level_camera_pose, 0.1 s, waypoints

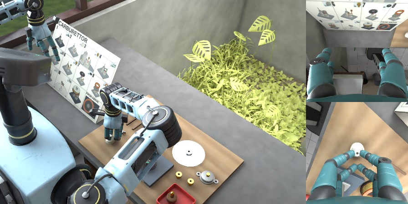R -107 1005 856, 0 100 0, 16 0 99, 9, tips 19 -12 131, 19 13 131, -19 7 128, -19 -6 129. L -393 780 1077, 0 100 0, 73 0 -69, 112, tips 19 66 131, 19 -66 131, -19 -66 131, -19 66 131. Base. Camera 1054, 3 69 72, 100 -4 0
R473751464500600500516500599009t500500500i500500500m500500500r500500500 L402695519500600500573500431112t500500500i500500500m500500500r500500500 B500500500

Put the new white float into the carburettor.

R474744463500600500516500599000t500506498i500491497m500497499r500503499
